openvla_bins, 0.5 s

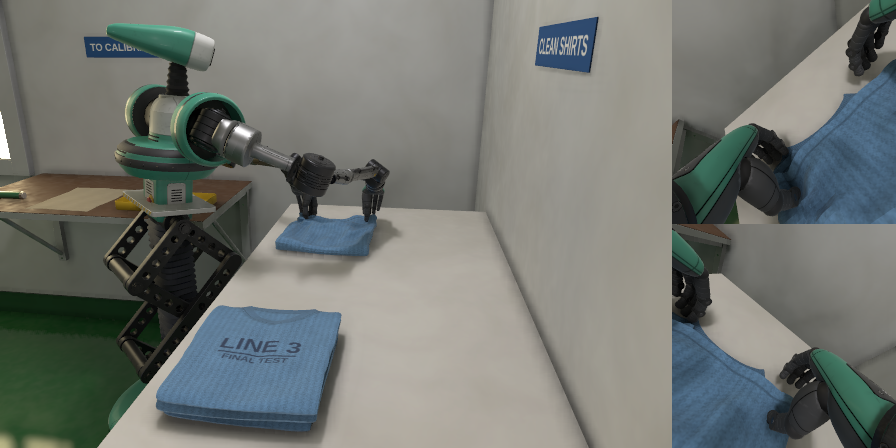R 107 -33 1798, -6 91 40, 3 -40 92, 47, tips 15 16 124, 21 78 125, 4 78 125, -12 78 122, -27 80 110. L -94 -27 1820, 4 98 20, -28 21 -94, 48, tips 15 -15 124, 21 -78 125, 4 -78 126, -12 -78 122, -28 -80 109. Base. Camera 589, 0 -95 -32

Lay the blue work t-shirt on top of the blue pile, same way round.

128 131 129 130 128 127 125 128 128 128 128 128 128 128 128 128 128 128 128 128 128 128 128 130 129 125 128 128 125 128 127 129 128 128 128 128 128 128 128 128 128 128 128 128 128 128 128
